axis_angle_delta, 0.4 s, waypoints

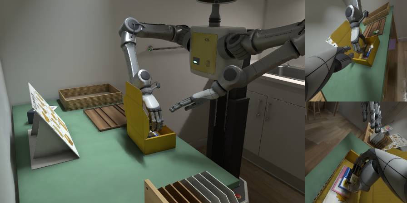R 520 149 892, 0 0 -100, 7 100 0, 69, tips 12 10 134, 25 95 135, 7 95 136, -11 92 131. L 422 346 977, 8 -6 -99, -70 70 -10, 40, tips 30 -104 101, 29 -155 105, 5 -166 110, -19 -156 105. Base. Camera 1070 1127 1396, -46 -83 -33, -88 48 0

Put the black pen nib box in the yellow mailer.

right position: 0.0 -0.1 -4.5; gripper: 5.5; thumb: -0.1 2.2 -0.2; index: -0.1 -1.2 0.0; middle: 0.0 -0.7 -0.1; ring: 0.0 -0.2 0.0
left position: 0.0 0.0 0.0; gripper: 4.0; thumb: 0.0 0.0 0.0; index: 0.0 0.0 0.0; middle: 0.0 0.0 0.1
base: 0.0 0.0 0.0
